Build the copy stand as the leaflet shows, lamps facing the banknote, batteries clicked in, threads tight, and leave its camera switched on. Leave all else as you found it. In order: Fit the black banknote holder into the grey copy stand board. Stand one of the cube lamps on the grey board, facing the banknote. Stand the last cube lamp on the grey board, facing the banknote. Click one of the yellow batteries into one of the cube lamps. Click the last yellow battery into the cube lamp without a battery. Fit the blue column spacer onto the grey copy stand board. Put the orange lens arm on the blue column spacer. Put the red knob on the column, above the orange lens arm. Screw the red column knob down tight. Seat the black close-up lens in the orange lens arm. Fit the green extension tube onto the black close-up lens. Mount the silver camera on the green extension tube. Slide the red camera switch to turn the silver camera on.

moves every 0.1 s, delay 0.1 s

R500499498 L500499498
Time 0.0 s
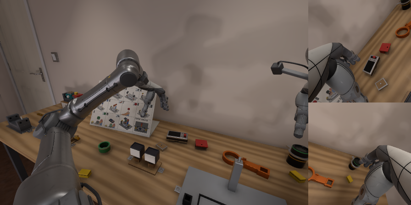C522 R600555341500600500577500563104t509490633i525612635m507613635r489613631e609517243 L497566390500600500423500437104t509510633i525388635m506387635r489387631e409569359 E551521

hold
R500497498
R500495499e499497502 Le500500500
R500493499e499495502 L499499499
R499492498e500494502 Le499499499
R499491498e500493502 Le499498499
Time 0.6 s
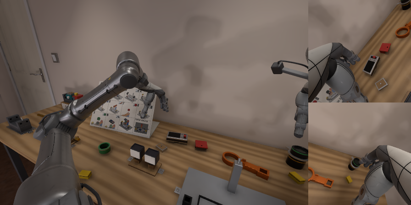C522 R600554341500600500577500563104t509490633i525612635m507613635r489613631e609517243 L497569390500600500422500437104t509510633i525388635m506387635r489387631e409572359 E551521

R500489498e499490502 Le499497498
R500487498e499489502 L500500498e499497498
R500485499e499488502 Le498497498
R500484499e499486502 Le498497497
R500482498e499484502 Le498496497
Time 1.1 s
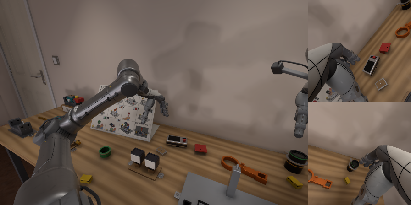C522 R600554341500600500577500563104t509490633i525612635m507613635r489613631e609517243 L497576389500600500422500437104t509510633i525388635m506387635r489387631e408577357 E551521

R500481498e500483502 Le498495496
R500480498e500483502 L500499499e498495496
R499479498e499482502 Le498495495
R499479498e499481502 Le498495495
R500477499e499480502 Le498494494
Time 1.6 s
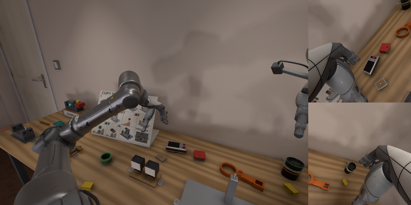C522 R600554341500600500577500563104t509490633i525612635m507613635r489613631e609517243 L497586390500600500422500437104t509510633i525388635m506387635r489387631e406585355 E551521

R500477499e499479502 Le497493494
R500477498e499479502 Le497493494
R500477498e499480502 Le498493494
R500476498e499480502 Le498493494
R499476498e498479502 Le498493494
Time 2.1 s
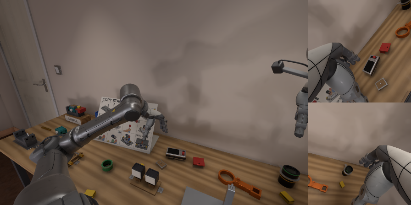C522 R600554341500600500577500563104t509490633i525612635m507613635r489613631e609517243 L497598390500600500422500437104t509510633i525388635m506387635r489387631e405593351 E551521

R499476498e498479502 Le498493494
R500477498e499481502 Le499492494
R500478498e499481502 Le499492493
R500479498e499481503 Le499491493
R500479498e499481503 Le499492493
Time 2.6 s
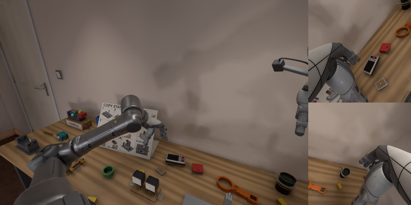C522 R600553341500600500577500563104t509490633i525612635m507613635r489613631e609517243 L497609389500600500422500437104t509510633i525388635m506387635r489387631e404599347 E551521

R500479499e499481503 Le499492493
R500479499e499481502 Le500491493
R499481498e500482502 Le500491493
R499483498e501483502 Le500491493
R500484498e500484502 Le500492493
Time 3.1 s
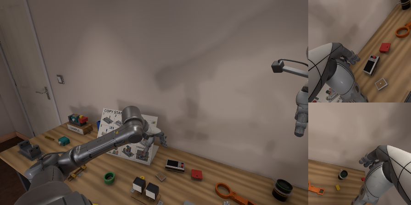C522 R600554341500600500577500563104t509490633i525612635m507613635r489613631e609517243 L497620389500600500422500437104t509510633i525388635m506387635r489387631e403606343 E551521

R500486498e500486502 Le501493495
R500487498e499489502 Le501494496
R500488498e499491502 Le501495497
R500490498e499492502 Le501496498
R500491498e499494502
